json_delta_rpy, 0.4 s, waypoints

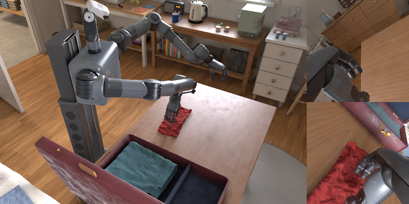R 457 71 28, -2 4 -100, -25 -97 -3, 50, tips 16 14 124, 27 80 125, 6 80 125, -16 80 121. L 697 363 141, 13 0 -99, -99 4 -13, 41, tips 17 -18 124, 26 -75 124, 6 -75 124, -15 -75 121. Base. Camera 579 -1081 1054, -17 77 -62, 98 20 -2

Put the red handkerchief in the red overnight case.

{"right": {"position": {"x": -0.2, "y": 0.3, "z": -11.1}, "rotation": {"roll": 0.0, "pitch": 0.0, "yaw": 0.1}, "thumb": {"thumb_x": 0.1, "thumb_y": -0.3, "thumb_z": 0.0}, "index": {"index_x": -0.4, "index_y": 0.2, "index_z": 0.0}, "middle": {"middle_x": 0.0, "middle_y": 0.1, "middle_z": 0.0}, "ring": {"ring_x": 0.4, "ring_y": 0.2, "ring_z": 0.0}}, "left": {"position": {"x": -0.1, "y": 0.0, "z": 0.0}, "grip": 0.43, "thumb": {"thumb_x": -0.1, "thumb_y": 0.5, "thumb_z": -0.1}, "index": {"index_x": 0.1, "index_y": -0.2, "index_z": 0.6}, "middle": {"middle_x": 0.0, "middle_y": -0.2, "middle_z": 0.4}, "ring": {"ring_x": -0.3, "ring_y": 0.7, "ring_z": -0.1}}, "base": {"forward": 0.2, "left": 0.0, "turn_left": 0.0}}
